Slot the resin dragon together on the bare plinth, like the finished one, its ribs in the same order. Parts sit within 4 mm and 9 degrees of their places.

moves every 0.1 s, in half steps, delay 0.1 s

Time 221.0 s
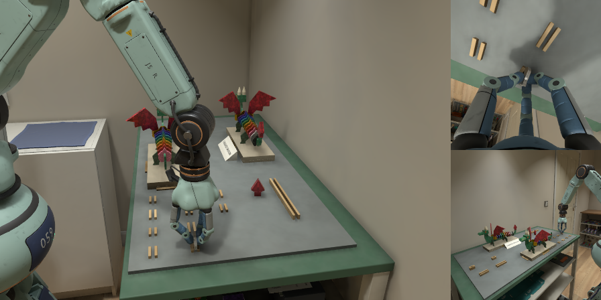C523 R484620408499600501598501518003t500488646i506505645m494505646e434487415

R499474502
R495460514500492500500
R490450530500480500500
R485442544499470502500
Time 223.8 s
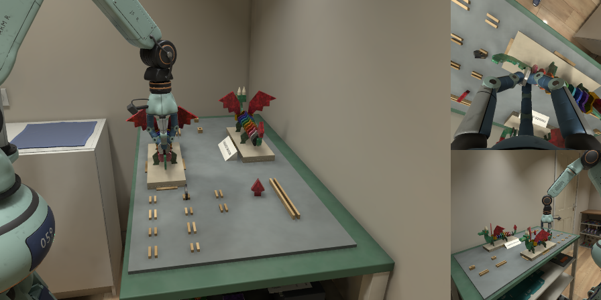C523 R455599489500600495481505598002t500488647i506505645m494505646e410475450

R500500500t499511495i489489491
hold
R500500500
hold
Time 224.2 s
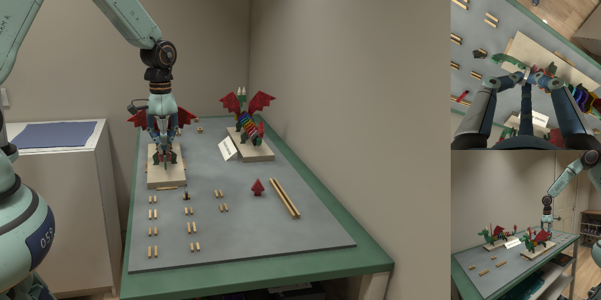C523 R455599490500600495482505598002t500487647i506504645m495504646e410475450

Ri488493492
hold
R502502501498502499500
R503508500496506499500
R503512500494508501500
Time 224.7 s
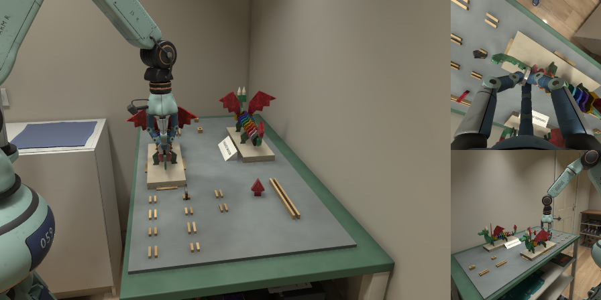C523 R455599489501600495482505598002t500487647i506504645m495505646e410475450

R502514501
R502514501
R500512500
R500510500
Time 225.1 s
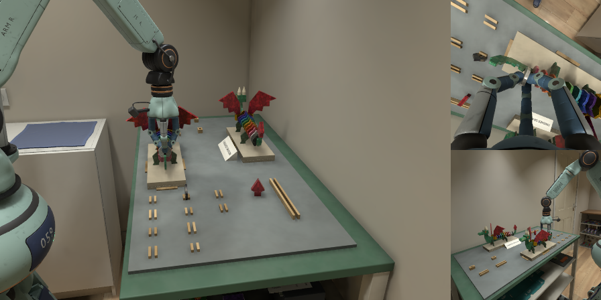C523 R456601489500600492486508599002t500487647i506504645m495505646e412477452

R500510500
R500508500
hold
R500502500
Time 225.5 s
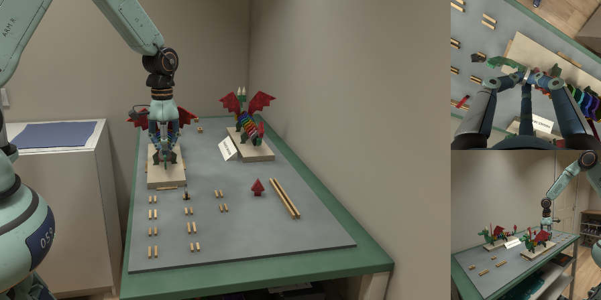C523 R456603489500600492486508599002t500487647i506504645m495505646e413478453

hold
hold
hold
Rt500506497i494496497m506496496
Rt500500499i499500500m501500500
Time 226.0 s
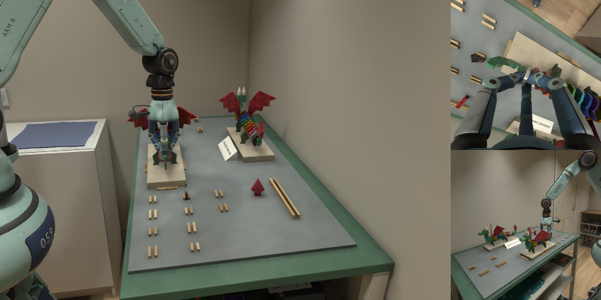C523 R456603489500600492486508599002t500487647i506504645m495505646e413478453

Rt500498500i502501500m498501500
Rt500496500i504502500m497502500
Rt500495500i506503500m493504500
Rt500496499i506503501m493503500
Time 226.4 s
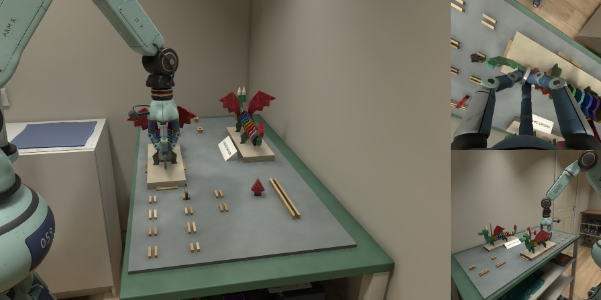C523 R456603489500600492486508599007t500484647i508505645m493506646e413478453

Rt500499500i507504502
Rt500501500
R500490500m498500501
R500472500i502502501
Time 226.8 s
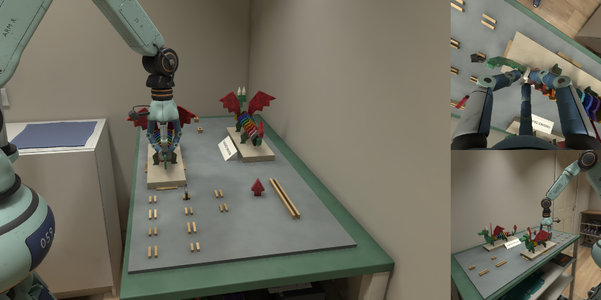C523 R456603489500600492486508599019t500482647i515508646m486509646e413478453

R500460500i500500501
R500460500i499499500
R500470500t500489500i509505500m490506500
R500486503500504500500t500477500i520511500m480512500
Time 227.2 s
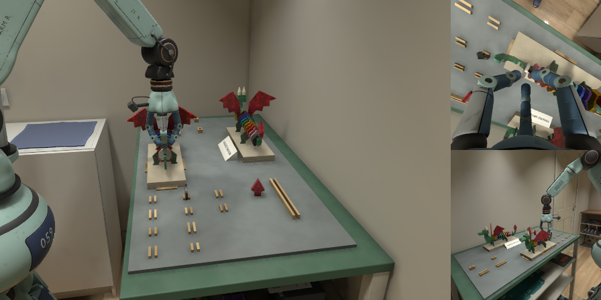C523 R456596489500600492486508599020t500482647i516509647m485509647e410475450

R501496506500506500500t500467500i529517500m471517500
R502500507500506500500t500473499i525514499m475515499
R502500507500508500500m484509499
R504498508500510500500i507504499
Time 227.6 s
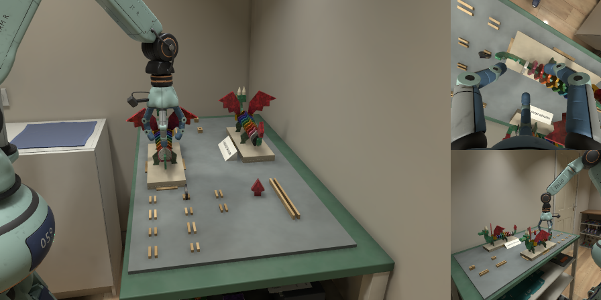C523 R456594490500600492489508599079t500451647i541524647m459523647e409475449

R504498511503512500500t500498500
R504498511503514500500
R504498511501514498500
R503498512501514498500
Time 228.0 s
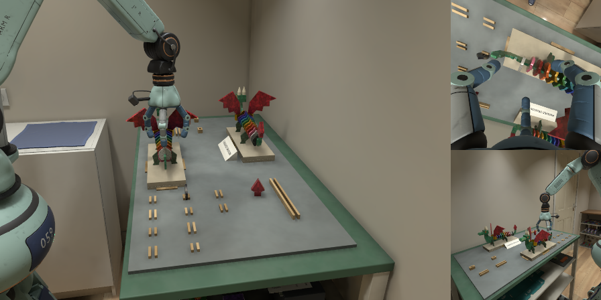C523 R457594492500600493498507600094t500445646i548527646m453527646e410475450

R505498514503516500500
R506498512503516500500
R506498512503516500500
R505498514503516500500
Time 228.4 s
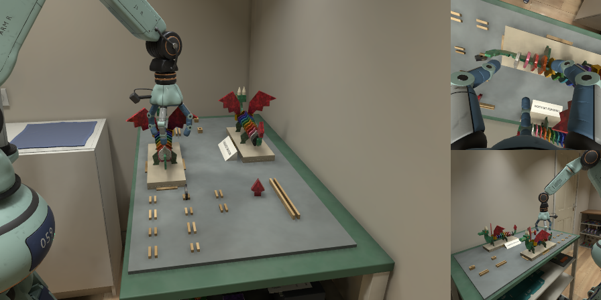C523 R458593495500600495510505599094t500445647i548527646m452527646e410476451

R505498514503514500500
R506498512501514498500
R504498511501516498500
R504498511503514500500
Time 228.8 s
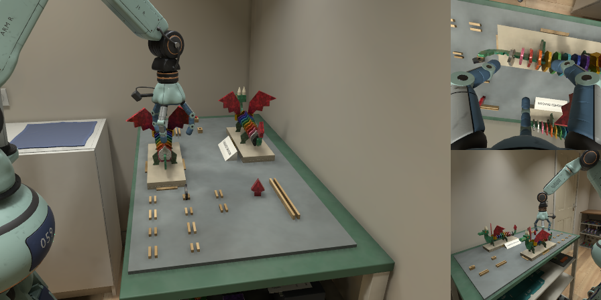C523 R459593498500600496521504598094t500445647i548527646m452527646e411477452

R504498511503512500500
R504498508503510500500
R502500507501510498500
R502502507501508498500
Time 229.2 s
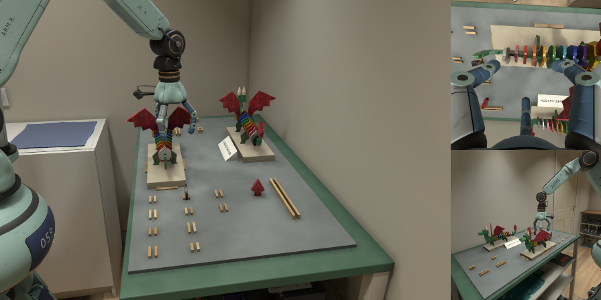C523 R460593500500600498530502595094t500445647i548527646m452527646e411477453

R502506504
R500508500
R500506500
hold
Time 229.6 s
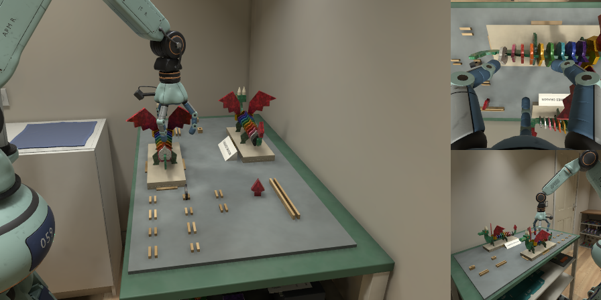C523 R461594501501600498534501594094t500445647i548527646m452527646e412478453

hold
hold
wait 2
R497508500496500499500
R496514502493500500500
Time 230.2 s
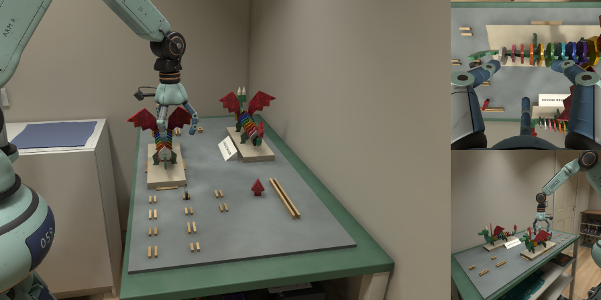C523 R461594501501600498534502594094t500445647i548527646m452527646e412478453

R499514502
R500512500
R500516497509500502500
R501520496518500503500
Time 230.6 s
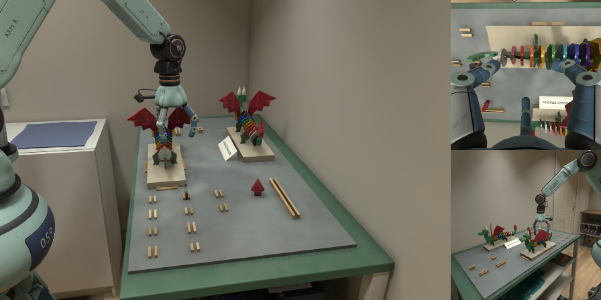C523 R460596501500600497533503594094t500445647i547527646m452527646e413479455

R502520494522500504500
R501520496523500502500i501501502
R501518496519502501500
R502514497512502501500
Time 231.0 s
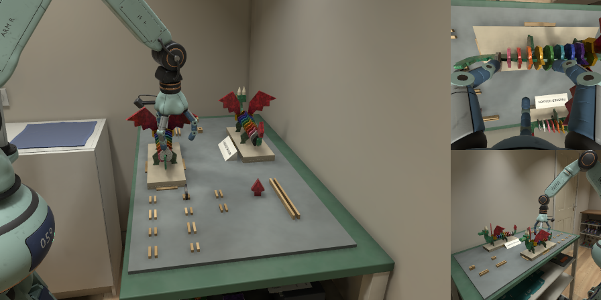C523 R460599501497599515534487593096t500444646i549529646m452527646e414478451

R503508500506500499500
hold
R502504501i498499500
hold
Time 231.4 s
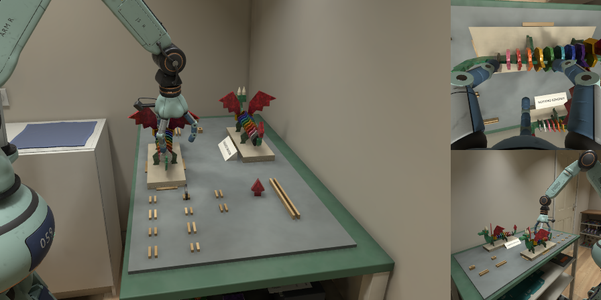C523 R460599500496598518535485592097t500443646i549528647m452527646e414478449

Rt500502500
Ri498499500
Rt500503500
Rt500503501
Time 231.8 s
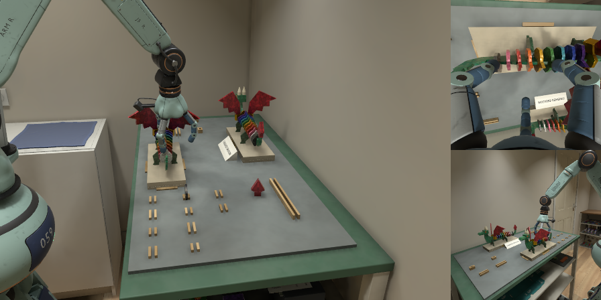C523 R460600500496598518535484592096t500443646i548528647m452527646e414478449

hold
hold
hold
hold
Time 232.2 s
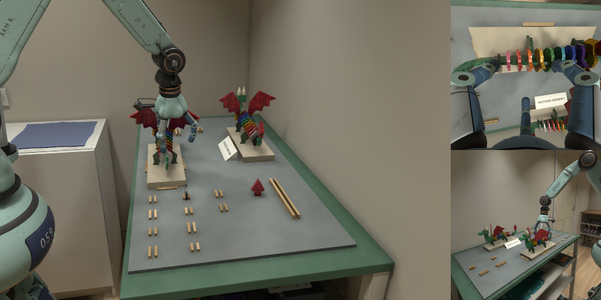C523 R460600500496598518535484592095t500444647i548528647m452527646e414478449

hold
hold
Rt500502499i499500499
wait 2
Rt500502500
hold
R503496500
R503486500
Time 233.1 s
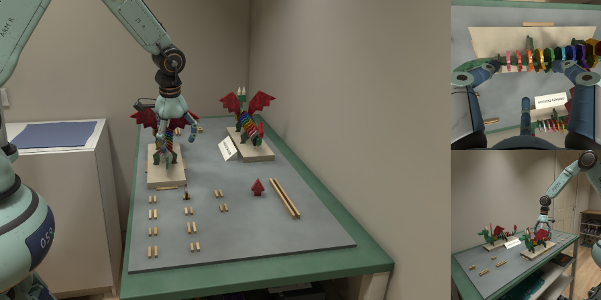C523 R460600500497598518535484592094t500445646i548528646m452527646e414478449

R504480501500498500500i500500501
R508482503498496499500
R511488506496494499500t500499500i501500500
R509492504496494499500
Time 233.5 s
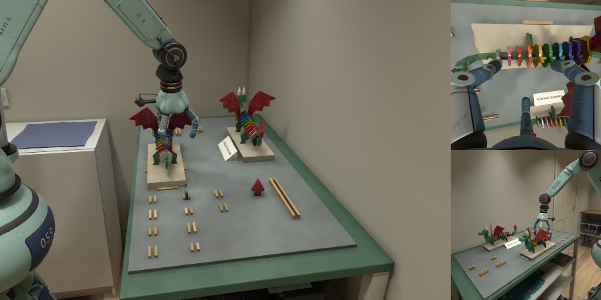C523 R461596501497598517533485593093t500446646i548528647m452527646e413477449

R508496503496496499500
Rt500499500
hold
hold
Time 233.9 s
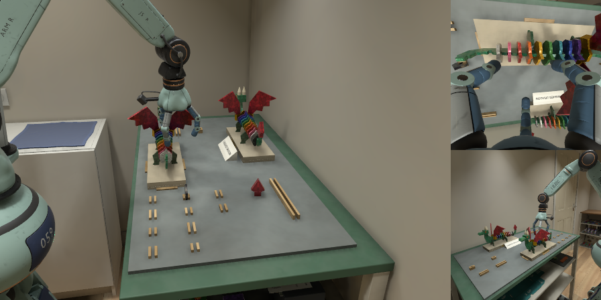C523 R462595501496599515530487594094t500445646i548528646m452527646e414477450

hold
R496506502496502499500
R492512504490502497500
R494514505488502496500
R498514503492500497500
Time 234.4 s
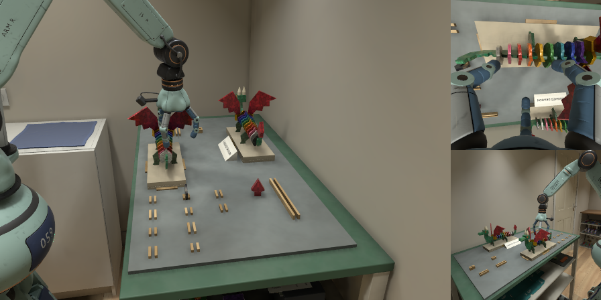C523 R461597502498600510531491595095t500445646i548528646m452527646e414478451

R500512500503502500500
R500516497512502504500i499500501
R500516497515502503500i499500502
R500512497512502501500
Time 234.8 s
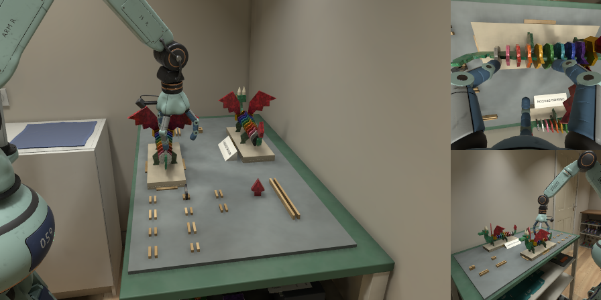C523 R461599501496599514532488594096t500444646i549528646m452527646e415478451

R500508497
R501508498503502500500i498499501
Rt500500501
hold
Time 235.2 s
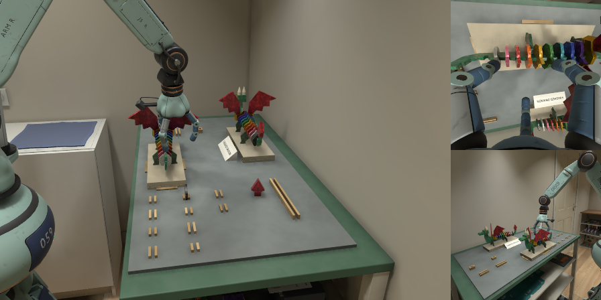C523 R461599501496598518534484593096t500445646i549528647m452527646e415478450

Ri497499501
R499508502i497499500
hold
hold
hold
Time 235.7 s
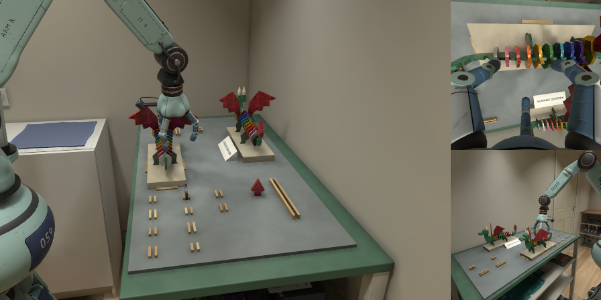C523 R461599501496598518534484593095t500444647i548528647m452527646e415478450

R497508500
hold
R496504499498500499500
R496502499498502499500
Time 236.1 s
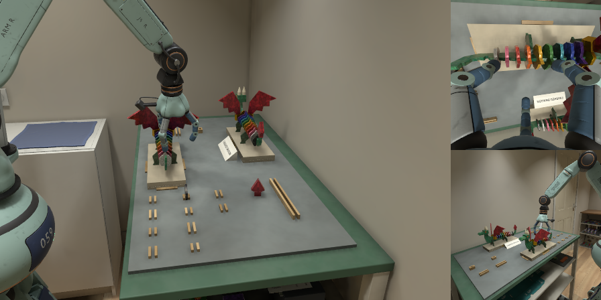C523 R461599501496598518534484593095t500444647i548528647m452527646e415478450

R497494500i498498500
R498486499t500505500i494496500m505497500
R501480496501504498500t500511500i490493500m511494500
R504478488500508500500i490494500
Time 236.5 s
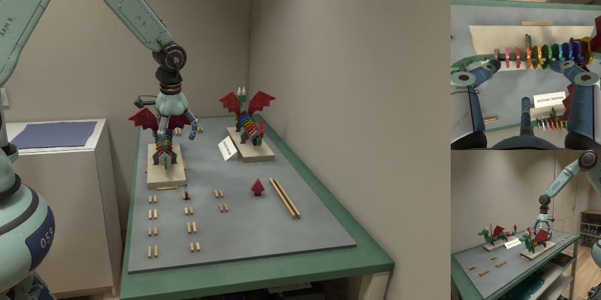C523 R460597501496598517534485593092t500446647i546527647m453527646e413477449

R510480473497516500500t500511499i490494500m511494500
R515484459496526499500t500512500i490494500m510494500
R517486453496532499500t500512500i490494500m510494500
R518488449494534501500t500512500i489494500m510494500
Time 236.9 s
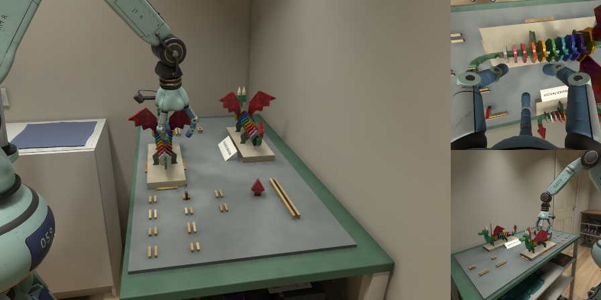C523 R462593496499599516545486588063t500460647i534520647m466520647e411474445

R519490447493532500500t500513500i489494500m510494500
R519496447493532500500t500509500i493496500
R519502447493534502500t500505498i495497498m505497498
R518506449493534502500t500504500i496498500m504498500
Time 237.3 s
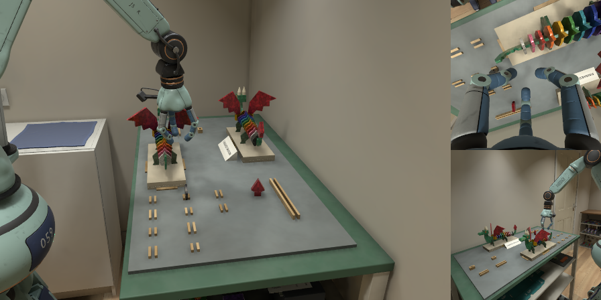C523 R466591484502599512566490575035t500475647i522513647m477513647e410472441

R517512453494532501500t500504499i496497499m504498499
R516522457494532501500t500507498i491495497m509495497
R516532462493532502500t500501500i498499500m501499500
R513540465495534504500t500504499i495497498m505497498
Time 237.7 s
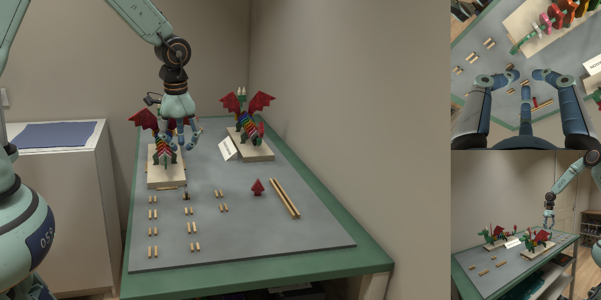C523 R470594474503600507582493557023t500481645i517510645m483510645e412473439

R511546468495534504500t500497502i504502502m497502502
R510548473495532504500
R509546474496530502500
R509538477496526502500
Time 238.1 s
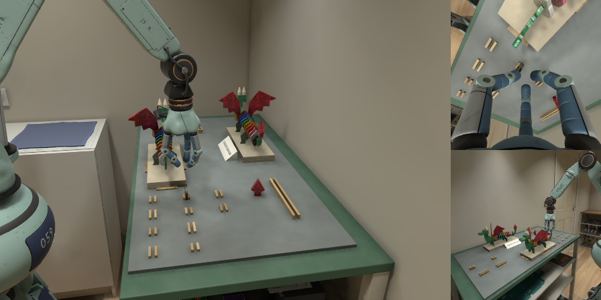C523 R473603466501600503594498534023t500480646i516509646m483510646e419477439

R507528480496520502500
R504518488499512502500
R501510496500506500500
hold
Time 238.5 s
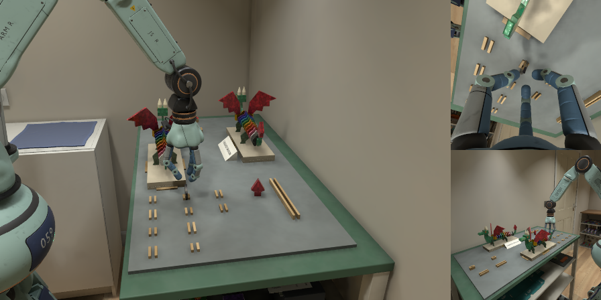C523 R474610462500600500598500520025t500479647i518510646m482510646e423480440

hold
hold
hold
R501512498
R500524497499500502500
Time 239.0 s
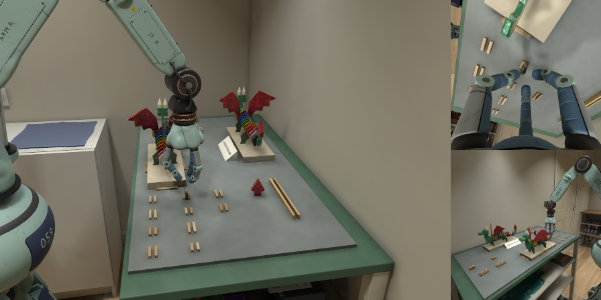C523 R474610462500600500598500519026t500479647i518510646m482510646e424480440

R500532497
R500534500
R502530501
R500524500
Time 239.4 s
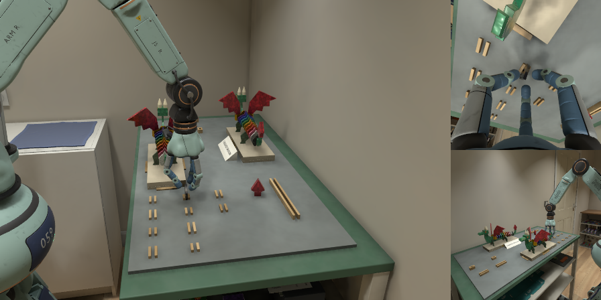C523 R474617462499600500598501519026t500479647i518510646m482510646e427484441

R500512500
R500504500
hold
Rt500506500i496498500m504498500
hold
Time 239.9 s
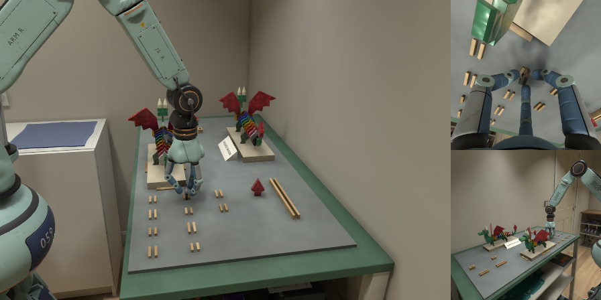C523 R474620462499600500598501519026t500479647i518510646m482510646e429486442

Rt500506500i496498500m504498500
Rt500506500i496497500m504498500
Rt500506500i496497500m504498500
Rt500506500i496497500m504497500
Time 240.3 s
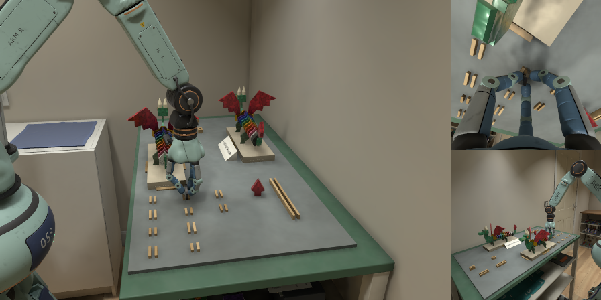C523 R474620462499600500598501519015t500486647i514508647m486508646e429486442

Rt500500499i500500499m504497500
Rm505497500
Rm503497499
Rt500509497i493495497m504497497
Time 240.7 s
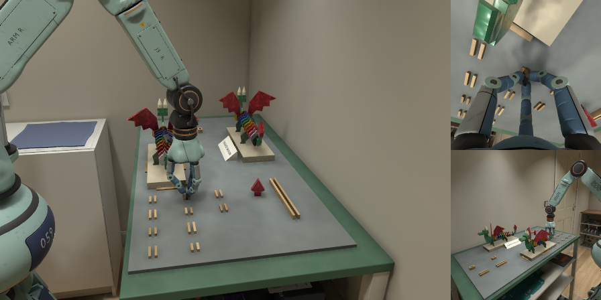C523 R474620462499600500598501519011t500487647i512508647m490507647e429486442

Rt500514494i487492494m509494493
Rt500516493i484490492m513491491
Ri489491493m511490492
Ri492491494
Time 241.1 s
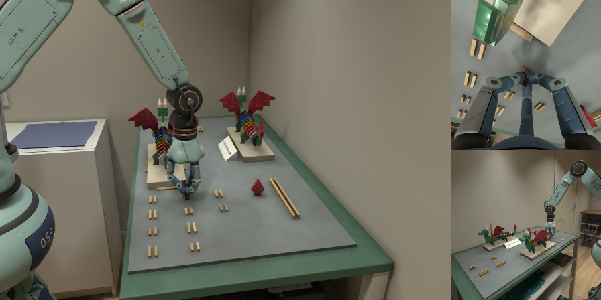C523 R474620462499600500598501519004t500490647i507507645m493507645e429486442

R500490500m509490493
R500476500i493490494
R498464503500492500500
R495462506500480500500m508489493
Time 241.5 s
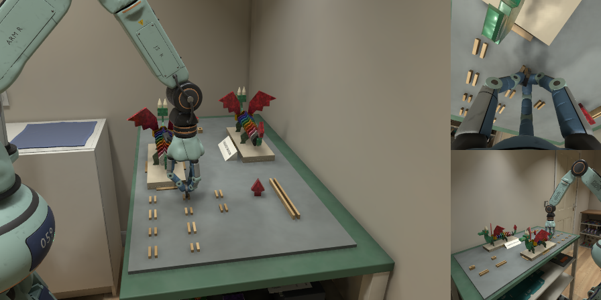C523 R474617462499600500598501519003t500490647i506506645m493506645e428484442

R494462508500470500500i490492493m511491492
R493458510499466502500
R492454511499464502500
R492454511499462502500
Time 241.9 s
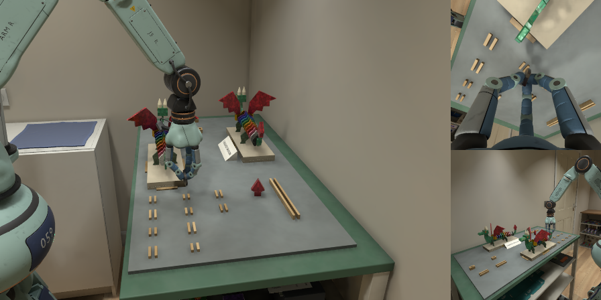C523 R473609464499600500593501538003t500490647i506506645m494506645e422480440

R492454511499462502500
R492456511499462502500
R493456510499462502500
R491456508499464502500
